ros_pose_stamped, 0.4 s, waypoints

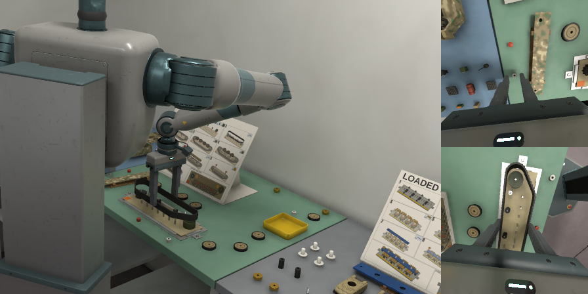R 447 -40 867, 1 2 -100, -87 49 0, 76. L 649 268 843, 0 0 -100, -49 -87 0, 30. Base. Camera -1062 -639 1658, 90 25 -35, 30 -95 8
right_pose: {position: {x: 0.4467, y: -0.0399, z: 0.8667}, orientation: {x: -0.507, y: 0.862, z: 0.006, w: 0.009}}
right_gripper: {position: 0.0755}
left_pose: {position: {x: 0.6490, y: 0.2679, z: 0.8428}, orientation: {x: -0.968, y: 0.252, z: 0.000, w: 0.001}}
left_gripper: {position: 0.0301}
base: {forward: 0.0000, left: 0.0000, turn_left: 0.000}

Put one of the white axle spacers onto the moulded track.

right_pose: {position: {x: 0.4476, y: -0.0406, z: 0.8520}, orientation: {x: -0.507, y: 0.862, z: 0.009, w: 0.015}}
right_gripper: {position: 0.0655}
left_pose: {position: {x: 0.6497, y: 0.2681, z: 0.8155}, orientation: {x: -0.968, y: 0.251, z: -0.001, w: 0.001}}
base: {forward: 0.0001, left: 0.0001, turn_left: 0.001}
